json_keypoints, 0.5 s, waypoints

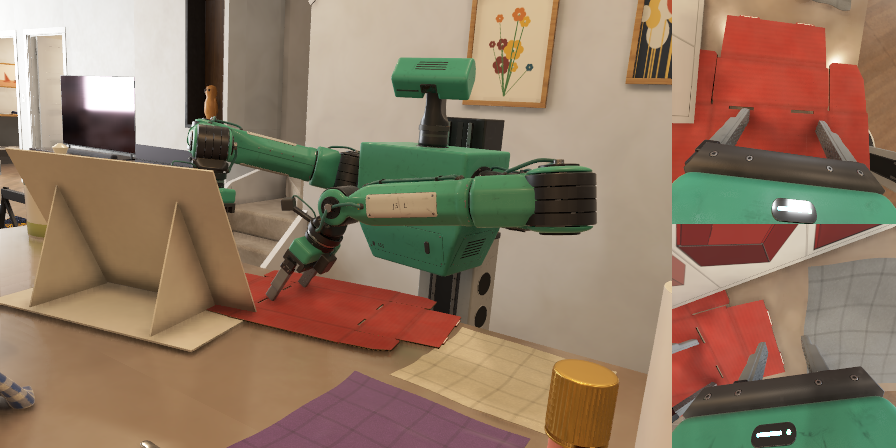R 609 -156 999, 11 3 -99, 27 -96 0, 50. L 519 15 939, 13 -51 -85, -97 -24 0, 99. Base. Camera 1220 814 1286, -70 -68 -20, -70 71 6
{"right": {"points": [596.6, -159.7, 1118.2, 599.8, -122.2, 999.0, 618.7, -189.6, 998.9]}, "left": {"points": [503.5, 76.2, 1040.5, 461.5, 0.6, 938.2, 576.9, 29.4, 938.8]}, "base": [0.0, 0.0, 0.000]}

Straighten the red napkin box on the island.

{"right": {"points": [620.2, -127.6, 1119.5, 620.9, -90.1, 1000.2, 641.8, -156.9, 999.9]}, "left": {"points": [507.4, 77.9, 1027.8, 462.6, 5.4, 924.2, 579.2, 33.5, 923.6]}, "base": [0.2, 0.0, 0.000]}
